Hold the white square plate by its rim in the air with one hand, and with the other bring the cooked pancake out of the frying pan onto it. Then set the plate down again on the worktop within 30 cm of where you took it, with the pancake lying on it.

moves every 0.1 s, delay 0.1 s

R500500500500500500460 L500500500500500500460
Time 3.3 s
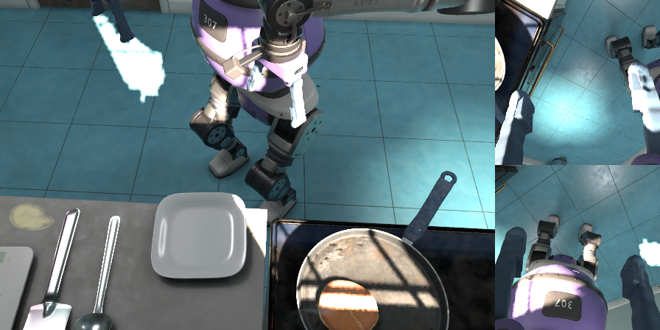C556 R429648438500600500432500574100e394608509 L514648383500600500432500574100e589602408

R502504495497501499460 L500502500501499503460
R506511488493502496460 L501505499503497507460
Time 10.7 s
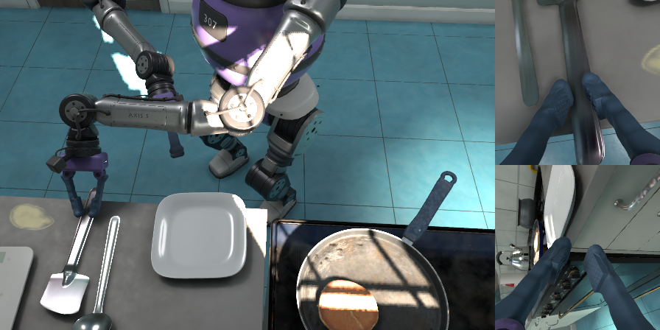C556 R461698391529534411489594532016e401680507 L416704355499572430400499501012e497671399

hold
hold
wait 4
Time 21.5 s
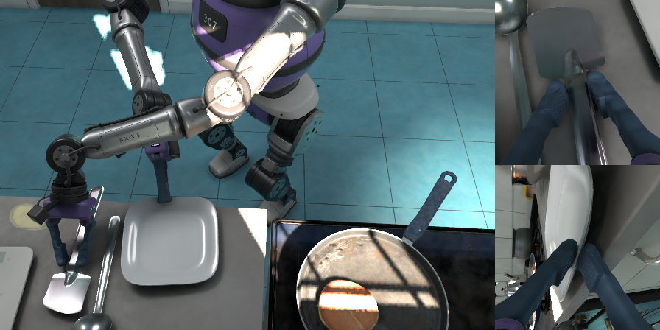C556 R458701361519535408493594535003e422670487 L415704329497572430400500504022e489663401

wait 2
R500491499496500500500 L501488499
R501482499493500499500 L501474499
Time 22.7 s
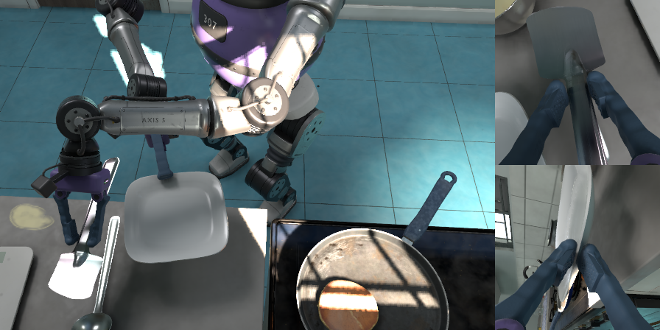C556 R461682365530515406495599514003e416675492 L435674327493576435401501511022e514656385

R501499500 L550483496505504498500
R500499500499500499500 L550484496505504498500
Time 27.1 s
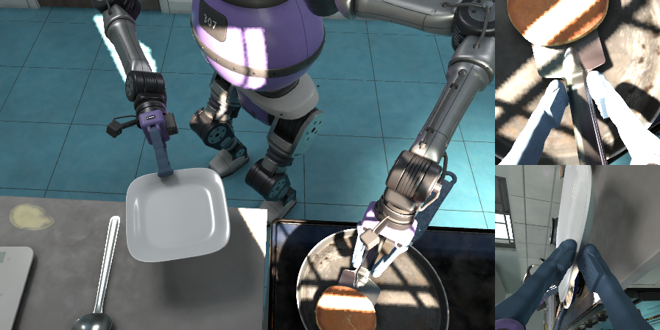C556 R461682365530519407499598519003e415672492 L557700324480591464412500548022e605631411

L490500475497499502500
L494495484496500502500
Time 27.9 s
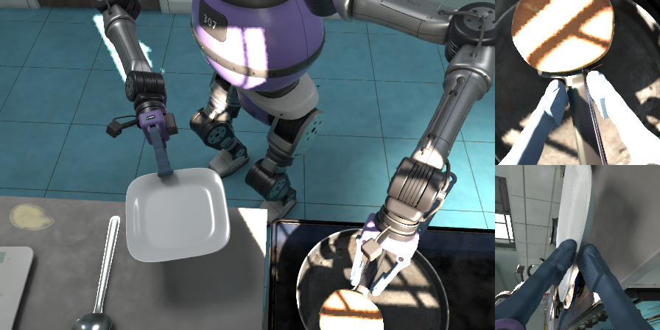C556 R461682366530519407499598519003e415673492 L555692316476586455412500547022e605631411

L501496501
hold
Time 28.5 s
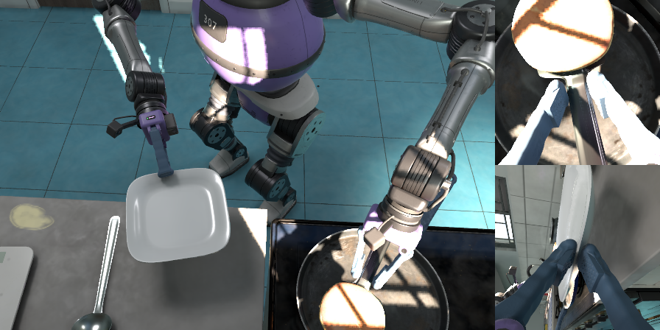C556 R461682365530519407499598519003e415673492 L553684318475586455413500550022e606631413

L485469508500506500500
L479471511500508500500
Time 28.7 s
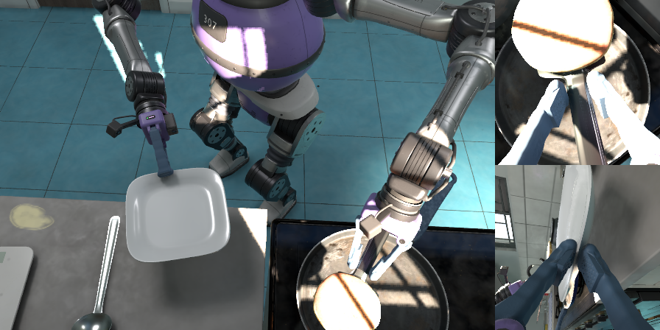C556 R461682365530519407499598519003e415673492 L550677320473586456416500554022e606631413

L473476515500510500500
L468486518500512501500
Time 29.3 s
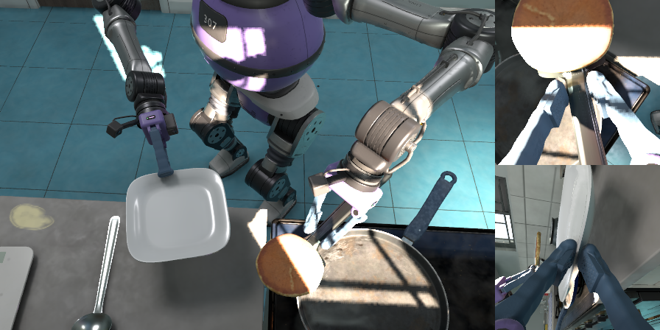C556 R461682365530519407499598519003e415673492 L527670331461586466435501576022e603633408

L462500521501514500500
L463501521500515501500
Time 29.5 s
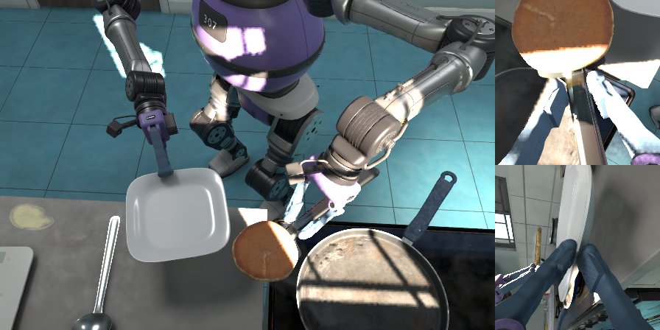C556 R461682365530519407499598519003e415673492 L519670336458586471444500583022e600635405

L463501521500515501500
L462500521500514500500
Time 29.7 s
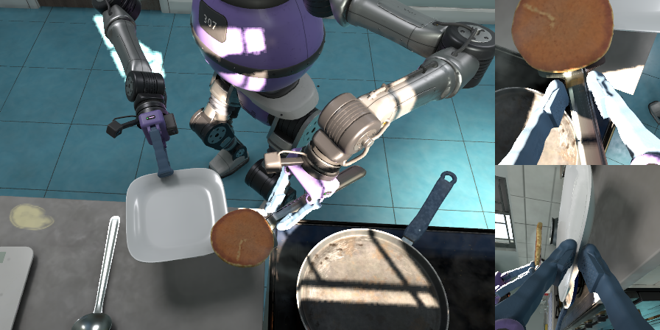C556 R461682365530519407499598519003e415673492 L510671340454586476454500589022e597637402

L462500521500514500500
L464500520500514500500
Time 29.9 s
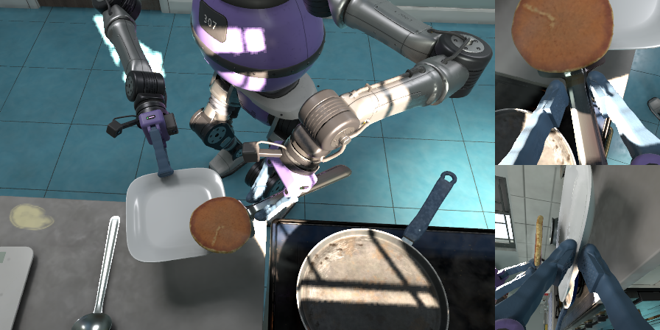C556 R461682365530519407499598519003e415673492 L501671345452586481464500593022e593639399

L466501518501513498500
L469503511502509493500
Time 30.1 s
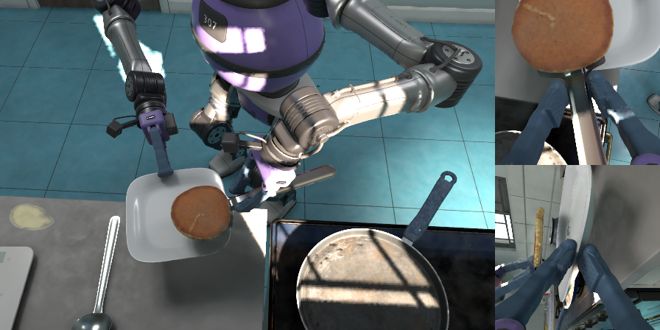C556 R461682366530519407499598519003e415673492 L494671349452587487474500596022e588642394

L473504505503505488500e457512476
L480503501503502484500
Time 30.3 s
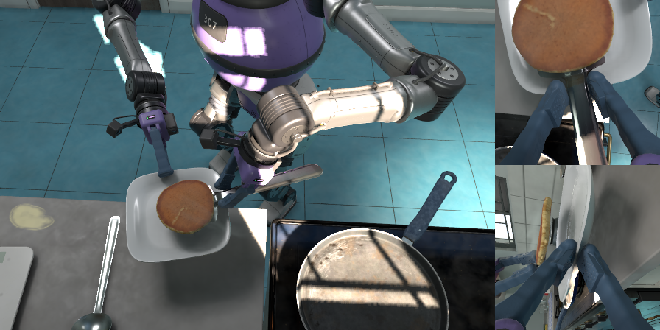C556 R461682365530519407499598519003e415673492 L487672350459591492478499598022e578645389

L488500499503500483500
L494497499503500484500
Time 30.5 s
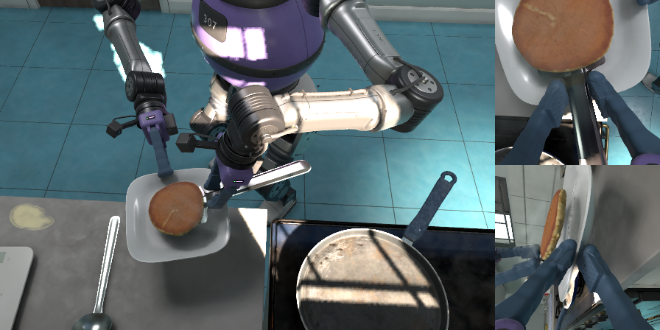C556 R461682365530519407499598519003e415673492 L485672349472596494478499598022e569646385

L501493500502500486500
L512493503501500490500
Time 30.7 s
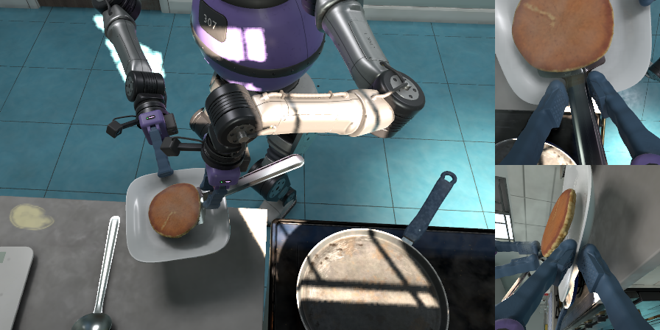C556 R461682365530519407499598519003e415673492 L484671349483598496478500598022e562646383

L523495505501500495500
L528497506
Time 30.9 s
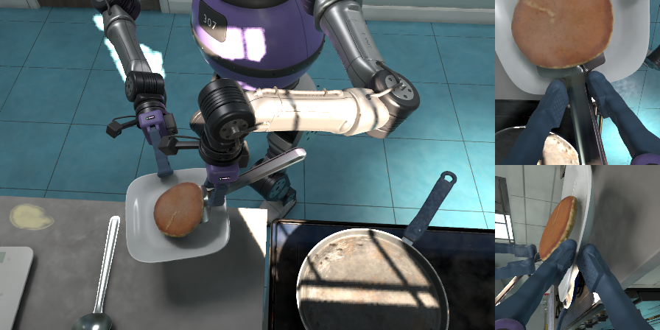C556 R461682365531518407499598519003e415673492 L489670350487599497478500598022e564645383

L528495506
L527489506500500501500
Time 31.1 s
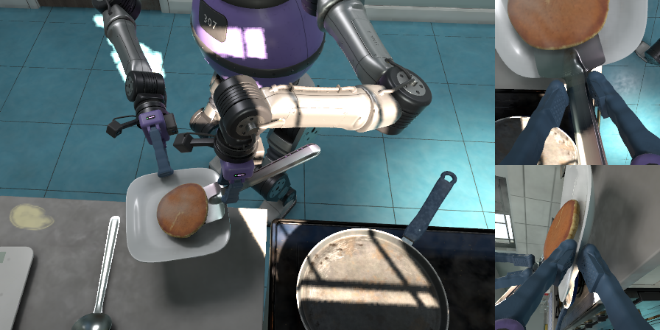C556 R461682365530519407499598519003e415672492 L496669352487599497478500598022e570644385

L525484506499500503500
L522483505499500504500
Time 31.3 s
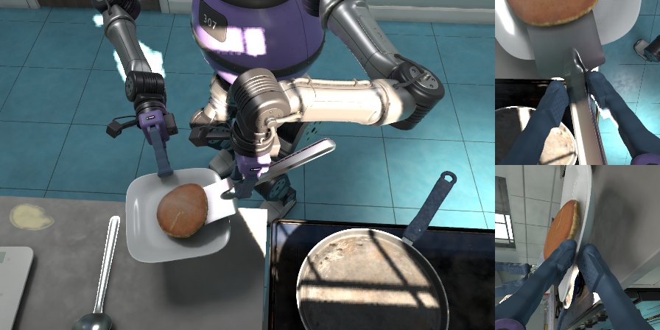C556 R461682365530519407499598519003e415672492 L501666353485599496478501598022e576643388

L517485504500500504500
L509491502
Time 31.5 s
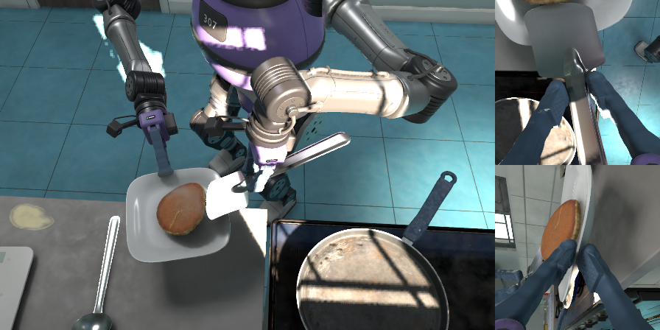C556 R461682365530519407499598519003e415672492 L505662354481598496478500598022e580642390

hold
hold
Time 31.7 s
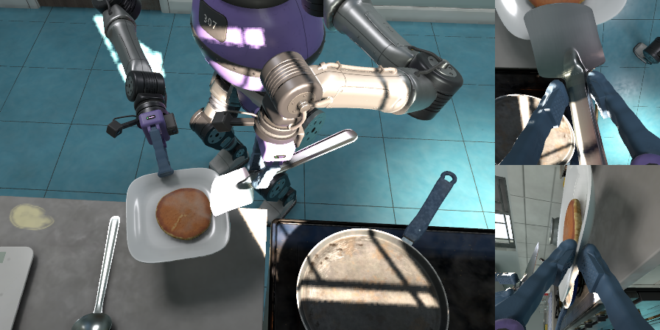C556 R461682366530519407499598519003e415672492 L506662354481598496478500598022e581642390

hold
R497508498501502501500 L495488499499498500500
R494518495503504503500 L488479496498496501500
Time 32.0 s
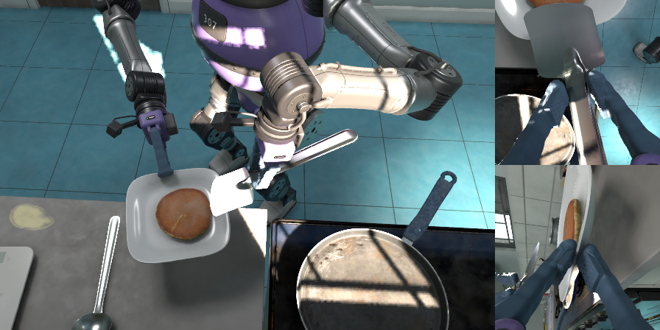C556 R461683365530519407499598520003e416673491 L506661354481598496478500597022e579642389

R493523493504505504500 L474487490497492503500
R493523494504505504500 L461499485495487505500
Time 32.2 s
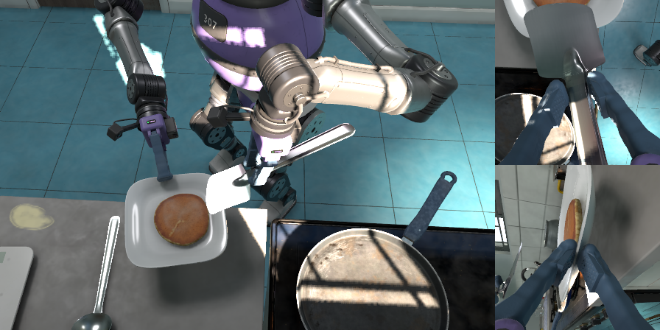C556 R459688364526524406497597523003e418674491 L502656353480598493474501596022e574642387

R496520496504504503500 L455507483494485506500e473504490
R497517498503503502500 L454509483493485507500e475502492
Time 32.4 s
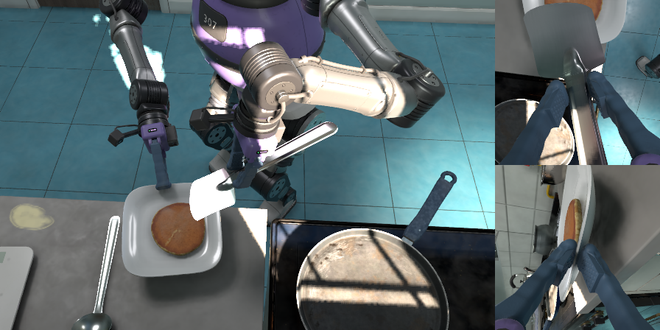C556 R458693362521528406495596528003e421675490 L492657349477597487463504593022e568643384

R499514499502501501500 L454510484493485507500
R499513500502500500500 L454511484493485507500
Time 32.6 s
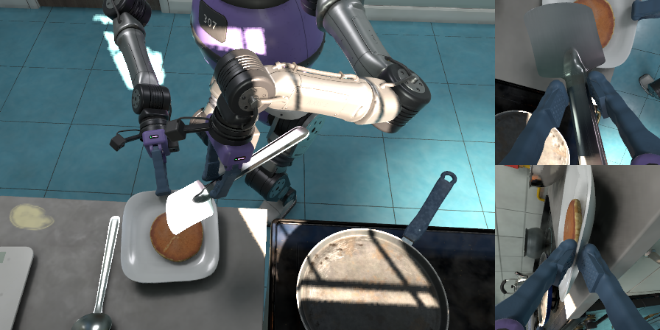C556 R458696362520530407494595530003e422675490 L485659346475595482455506589022e564643383

R499513500502500500500 L453513483493485507500
R500512500503500501500 L453513483494484507500
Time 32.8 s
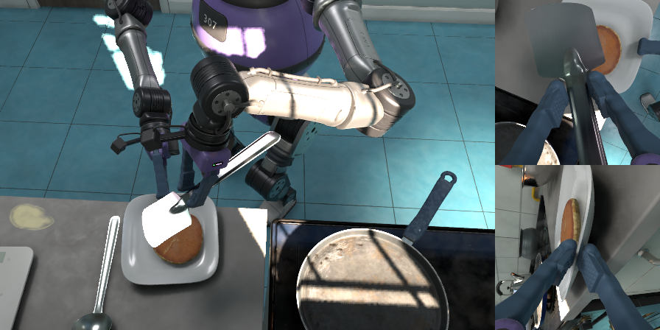C556 R458700362520532407494595532003e423675489 L472662341473592472442508581022e554645381

R500507500 L454513483494484507500
R500502501 L454514484493485507500
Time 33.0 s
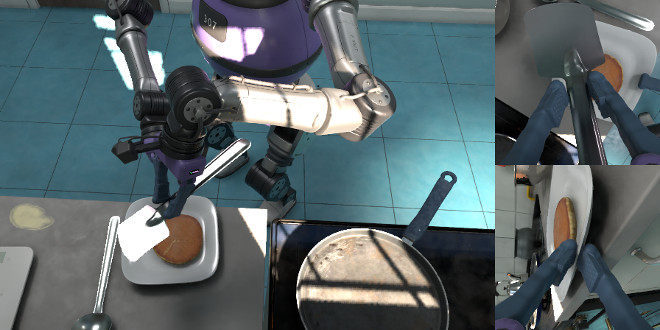C556 R458702362519534408493594534003e423675489 L461665337472589465432508573022e545647380

L454515484493485507500
L454516484493485506500
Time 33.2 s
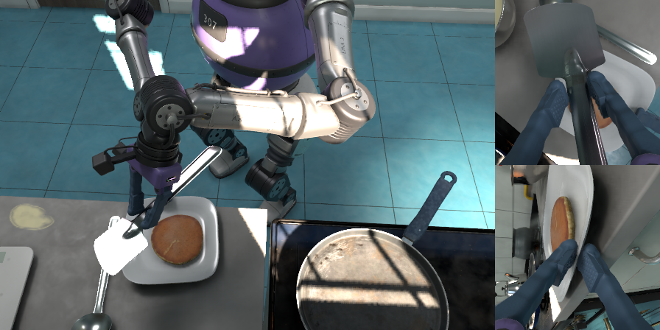C556 R458702362519535408493594534003e423675489 L451668333472586458424507565022e536649380

L454516484493485506500e457503507
L454515484493485507500
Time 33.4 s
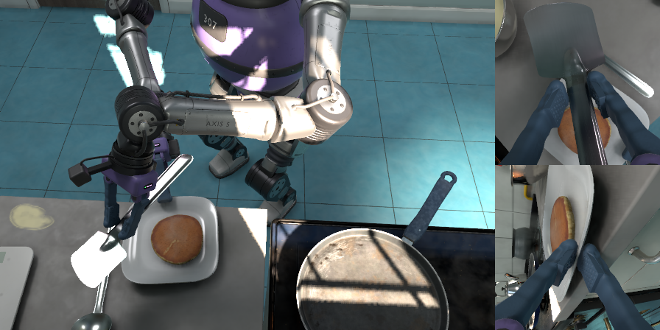C556 R458702362519535408494594534003e423675489 L441672329474583451417507555022e526649381

L454515485493485507500
L455516485493485507500
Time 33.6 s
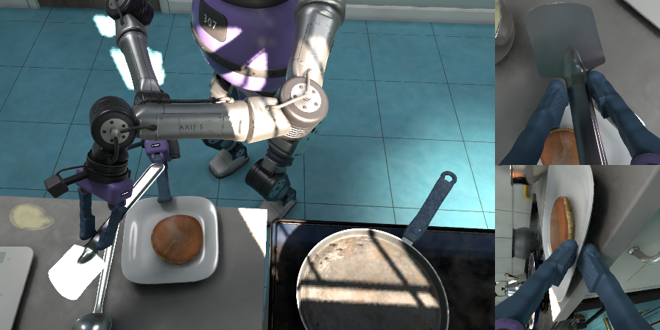C556 R458702362519535408493594534003e423675489 L431675325476579444411505545022e514650385

L460520486494487506500
L467526489495489505500
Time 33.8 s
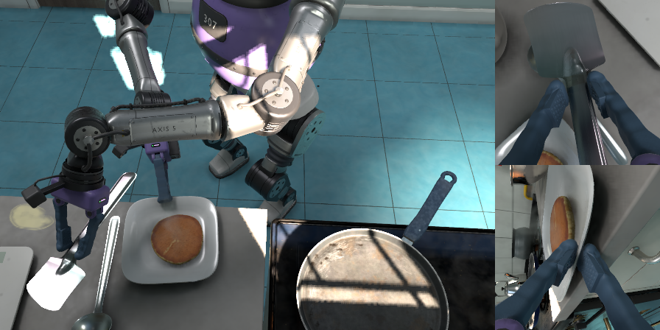C556 R458702362519535408493594534003e423675489 L423678323479576439407503536022e508650387

L479532493496493503500
L490536497
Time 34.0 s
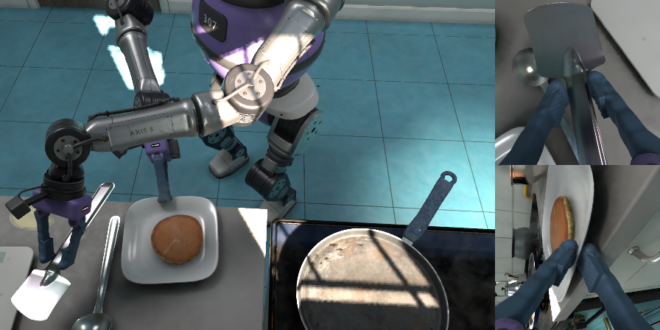C556 R458702362519535408493594534003e423675489 L415685320482573434404501527022e494651395

L497535498499499501500
L500531499
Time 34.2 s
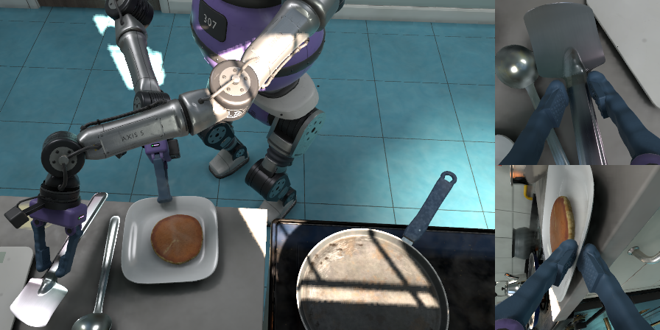C556 R458702362520535408493594534003e423675489 L413692319483572433403501526022e492653396

L501524500
L500518500
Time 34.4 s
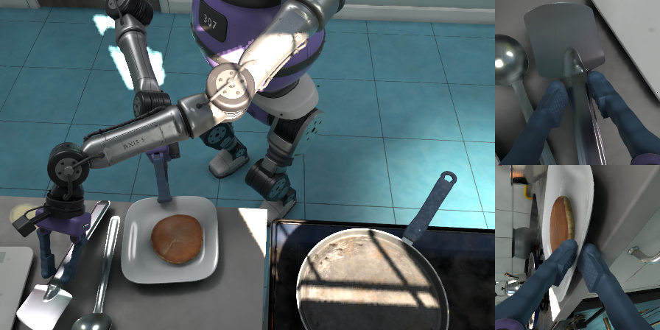C556 R458702362520535408493594534003e423675489 L413700319483572433403500525022e491657398

L500509500
L500503501
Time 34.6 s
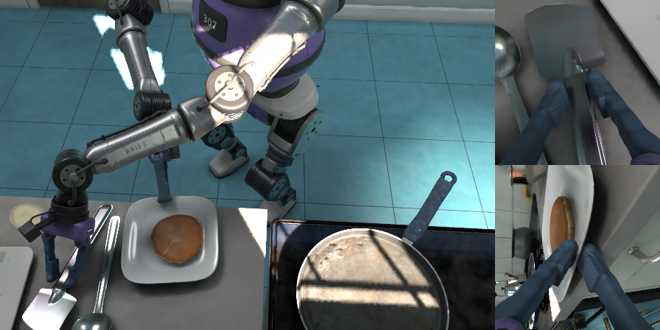C556 R458702362519535408493594534003e423675489 L413703319483572433403500525022e490658399

hold
hold
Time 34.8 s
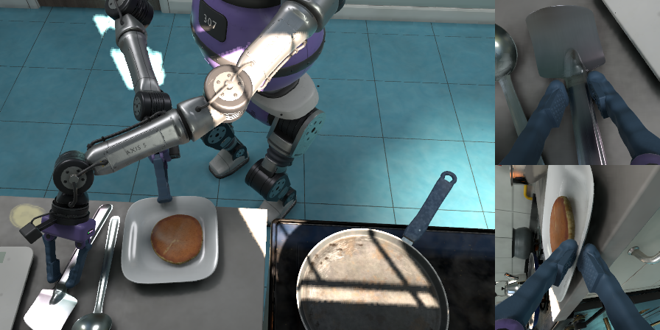C556 R458702362519535408493594534003e423675489 L413704319483572433403500525022e490658399

R500498499500500501512 L500500499500500500526
R500496499
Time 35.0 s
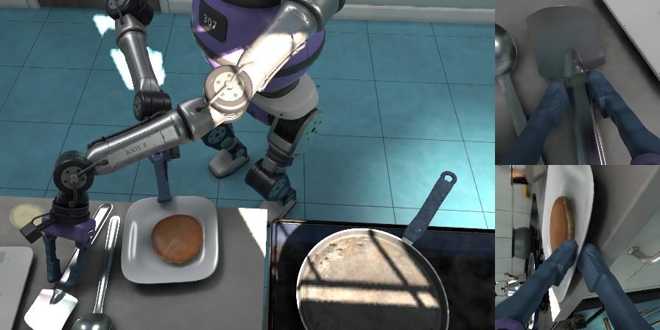C556 R458702362519535408493594534003e423675489 L413704319483572433403500525022e490658399

R500496500
R500499500500500500500
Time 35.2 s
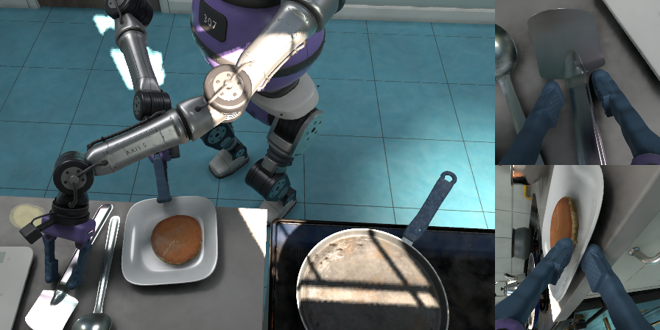C556 R458701362519535408493594534018e423674489 L413704319483572433403500525048e490658399

R500500500
hold
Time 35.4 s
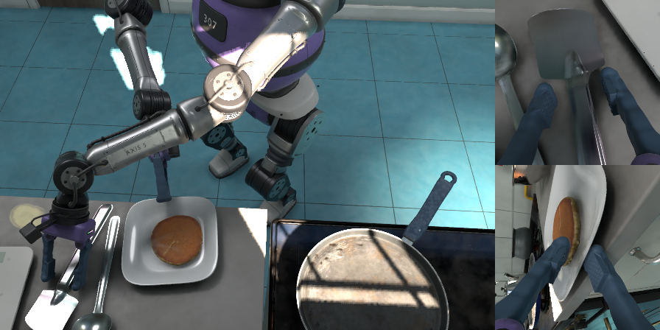C556 R458701362519535408493594534018e423674489 L413704319483572433403500525048e490658399

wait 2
R498499511 L501488501
R496497523 L501475502
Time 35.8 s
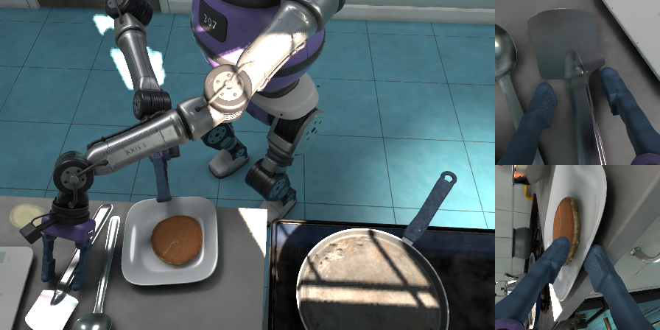C556 R458701364519535408493594534018e421676490 L413702319483572433403500525048e491657398

R493493532 L500465507e512487489
R493490535 L500460512e512485488
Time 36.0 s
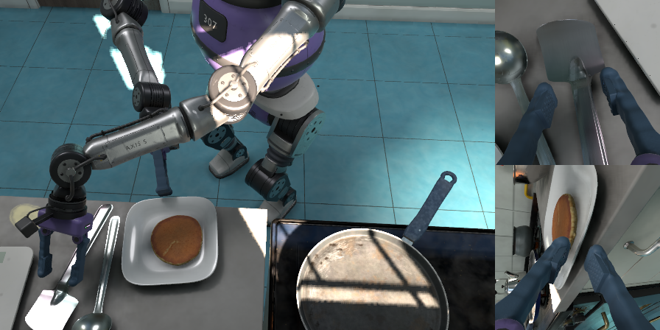C556 R456700369519535408493594534018e418678493 L413696320482572433403500525048e492656397

R494491530 L501462516e511488490
R496493522 L501466518e510489492
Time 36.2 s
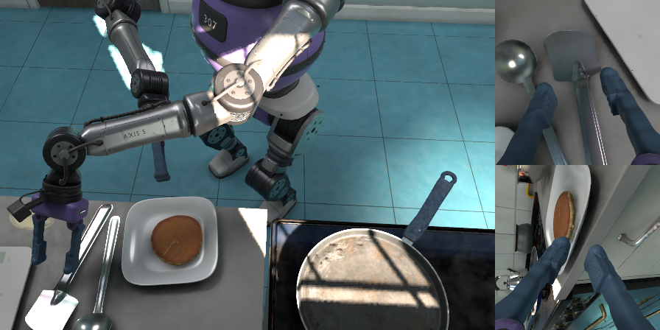C556 R454697378519535408493594534018e410683501 L413685324482572433403500525048e496652393

R498496511 L501473515
L501481511
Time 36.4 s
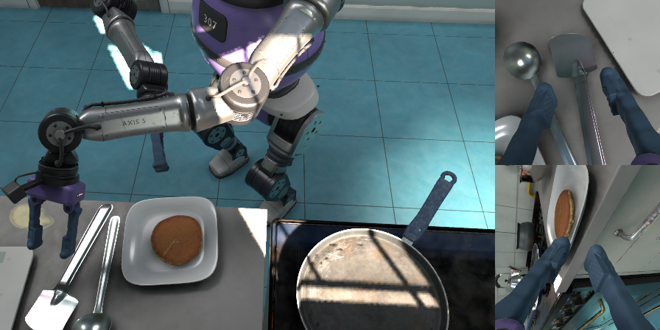C556 R454696381519535408493594534018e408683503 L414679328482572433403500525048e498650392

R500500500 L500491505
L500497501
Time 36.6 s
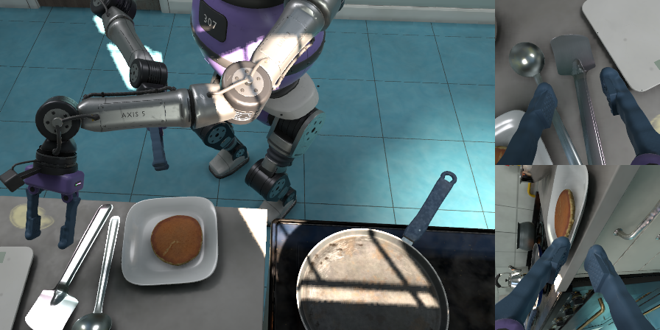C556 R454696381519535408493594534018e408683503 L414677329483572433403500525048e499649392

hold
hold
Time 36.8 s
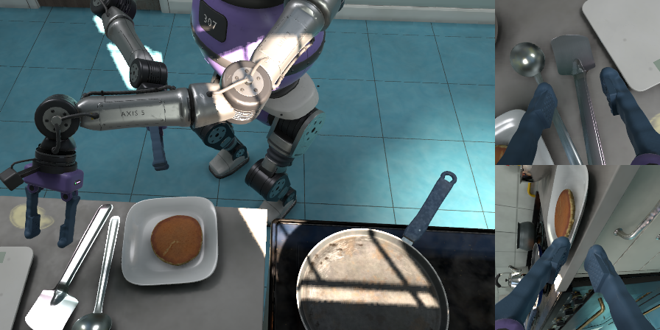C556 R454696381519535408493594534018e408683503 L414676329483572433403500525048e499649392

hold
hold
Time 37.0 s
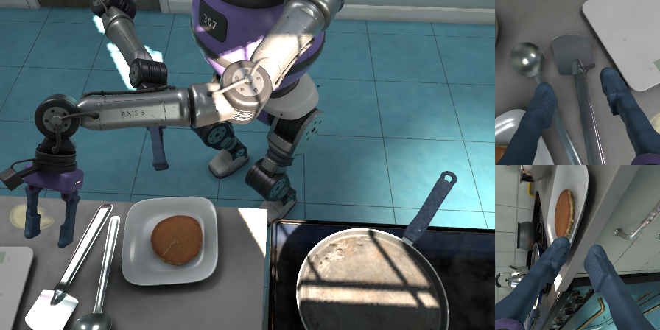C556 R454696381519535408493594534018e408683503 L414676329483572433403500525048e499649392

hold
hold
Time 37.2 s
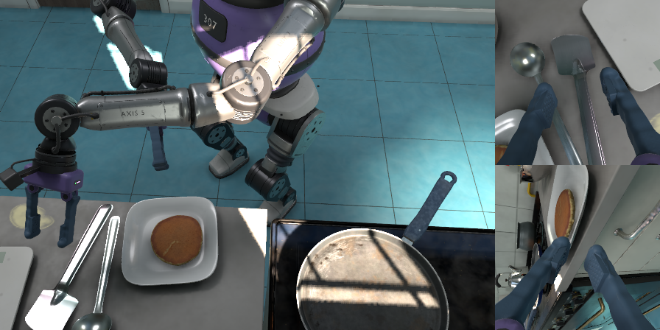C556 R454696381519535408493594534018e408683503 L414676329483572433403500525048e499649392

hold
hold
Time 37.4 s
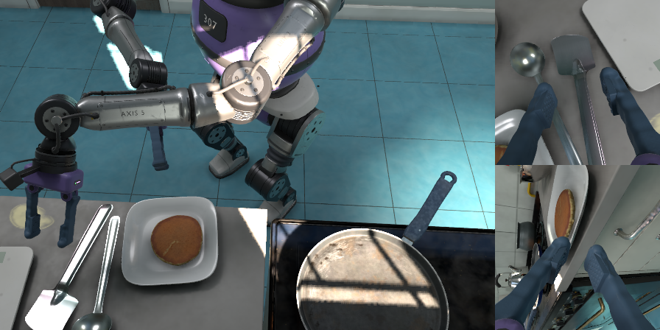C556 R454696381519535408493594534018e408683503 L414676329483572433403500525048e498649392

done
